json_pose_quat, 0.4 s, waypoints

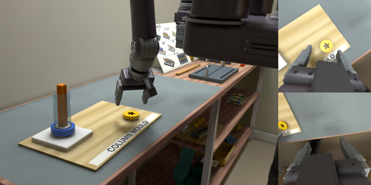R 297 -289 245, 0 0 -100, 0 -100 0, 94. L 348 15 88, 36 -35 -86, -69 -72 0, 81. Base. Camera -110 803 410, 46 -83 -31, -87 -49 5
{"right": {"position": [0.297, -0.289, 0.245], "rotation": [0.000, -1.000, 0.000, 0.001], "gripper": 0.094}, "left": {"position": [0.348, 0.015, 0.088], "rotation": [0.097, 0.896, -0.358, 0.242], "gripper": 0.081}, "base": [0.000, 0.000, 0.000]}

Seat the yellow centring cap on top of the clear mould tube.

{"right": {"position": [0.297, -0.288, 0.245]}, "left": {"position": [0.349, 0.004, 0.086], "rotation": [0.099, 0.896, -0.359, 0.241]}}
